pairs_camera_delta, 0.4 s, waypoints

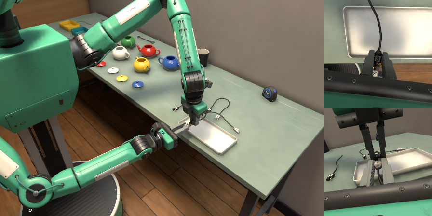R 94 77 1020, 84 -36 40, 54 53 -65, 16. L 137 55 1036, 11 72 69, 54 54 -65, 16. Camera 759, 0 -78 -63

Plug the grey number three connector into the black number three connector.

R: position x=+13 y=-6 z=+6 rotation rx=+0.0 ry=+0.0 rz=-0.1 grip=-16 | L: position x=-2 y=+1 z=-1 rotation rx=-0.1 ry=-0.1 rz=+0.3 grip=-16
